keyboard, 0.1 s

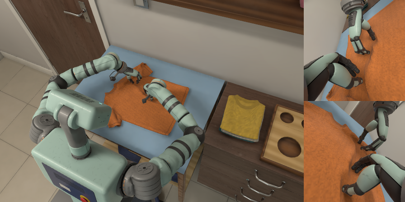R -122 1112 768, 0 100 0, -46 0 89, 44, tips 13 11 104, 18 68 105, 3 68 105. L -201 1084 848, 0 100 0, -100 0 -5, 12, tips 12 -27 105, 18 -52 105, 4 -52 105. Base. Camera 1125, -8 83 55, 100 10 0

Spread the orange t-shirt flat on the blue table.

R> x1 L> a3 f8 w3
